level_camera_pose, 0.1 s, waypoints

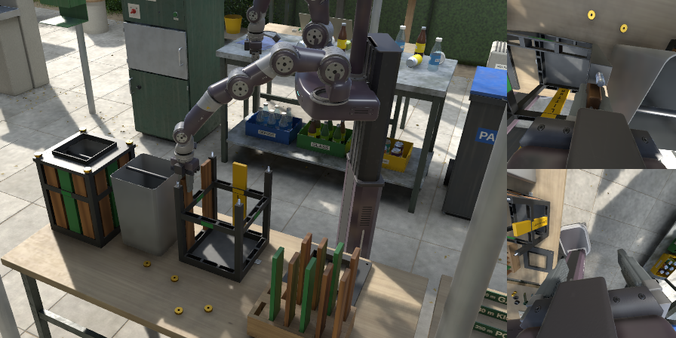R 22 705 2003, 0 100 0, -1 0 100, 94. L -227 1006 1538, 1 100 0, -90 0 44, 20. Base. Camera 1323, 1 51 86, 100 -2 0
R505676751500600500499500600094 L443751634501600500410500544020 B500500500

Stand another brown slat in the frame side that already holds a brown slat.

R505676750 L443755634500600500410500544000
